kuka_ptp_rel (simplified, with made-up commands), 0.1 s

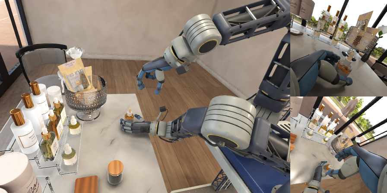R joints -33 0 -36 111 -32 42 53, 642 -208 276, 0 0 -100, 79 -61 1, 38, tips 13 14 105, 20 65 105, 5 64 105, -8 34 55. L joints -20 65 38 106 15 -73 44, 670 -333 32, 40 -89 -23, -91 -41 -1, 63, tips 13 -1 104, 18 -77 106, 3 -77 105, -11 -76 102. Torso joints 542. Camera 790 211 539, -26 -79 -55, -96 23 13

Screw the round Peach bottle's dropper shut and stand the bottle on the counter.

R: GRIP(38.4)
L: PTP_REL {A1 0.33, A2 -0.28, A3 -0.01, A4 0.86, A5 -0.18, A6 -0.41, A7 0.26}
L: GRIP(63.0)
